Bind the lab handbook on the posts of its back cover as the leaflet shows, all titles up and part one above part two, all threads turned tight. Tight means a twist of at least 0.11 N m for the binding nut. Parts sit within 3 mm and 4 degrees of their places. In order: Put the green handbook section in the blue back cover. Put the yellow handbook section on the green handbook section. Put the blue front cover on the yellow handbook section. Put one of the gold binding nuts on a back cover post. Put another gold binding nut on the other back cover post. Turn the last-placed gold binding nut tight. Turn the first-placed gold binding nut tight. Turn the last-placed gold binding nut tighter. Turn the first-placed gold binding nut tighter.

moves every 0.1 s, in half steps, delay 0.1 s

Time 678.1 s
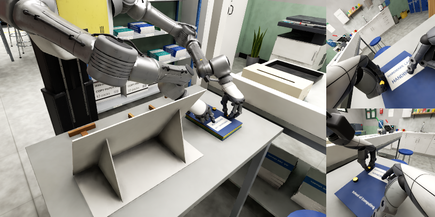C533 R550630438530585544581502442073t509488632i516608635m507547581r489543572e471544370 L582630441501600498438502578007t516465634i526443635m507440635r489455563e534567544

L500500500500526500500t502470487r500499498
Ri495490501 L501500502500524500500t502469487
L501500502498514501500t502469487m497517491r500498499
L501500502500506500500t502469487
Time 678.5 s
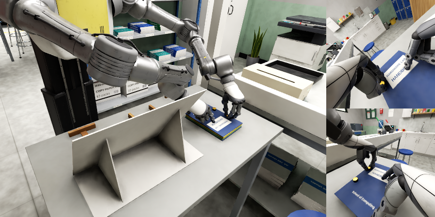C533 R550630438530585544581502442073t509488632i516608636m507547581r489543572e471544370 L582630441501600498452502588008t516465634i525442635m509439636r489454561e537561544

L500500500500502500500t502469487
L500500500t502469487
Lt502469487i497514493m495518490
Lt502469487i497514494
Lt502469487
Lt502469487
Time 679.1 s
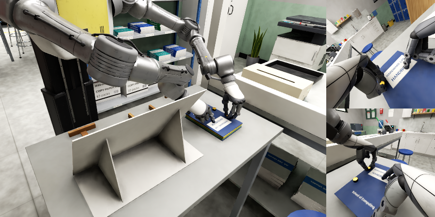C533 R550630438530585544581502442073t509488632i516608635m507547581r489543572e471544370 L582630441501600497454503589008t516465634i525442635m510439636r489453560e538560544

Lt501484495i499507497m497509496
Lt500499500i500500499m500501500
Lt500501500i500499500m501500500
Ri496490501 Lm501499500
L500502500500502500500t500500499i499500500
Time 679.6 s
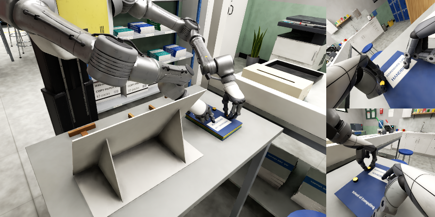C533 R550630438530585544581502442073t509488632i516608635m507547581r489543572e471544370 L582630441501600497454503589012t516467634i526440636m510437636r489453560e538560544

Lt500500499i499500499m500499499
Lt499504499i499496499m501495499
Lt499508500i500487500m500489499r500502505
Lt499509500i500486499m498489499
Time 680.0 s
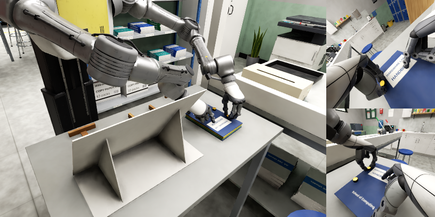C533 R550630438530585544581502441073t509488632i517608635m507547581r489543572e471544370 L582630441501600497455503589020t515470633i525435635m510432635r489453561e538560544

Lt499507501i501491500m497494500r500501506
L499498498t499505501i501498500m498500500r500501506
L499498498500502500500i500502501m499502501r500501505
L499498498t500501501r500502504
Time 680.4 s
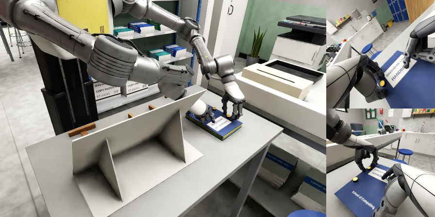C533 R550630438530585544581502441073t509488632i517608635m507547581r489543572e471544370 L582630441501600497455503589034t514477634i526426635m507427635r489455568e538560544

Lt500497500i500501500r500501502
Lt501496500
Lt501495500
Lt501496500
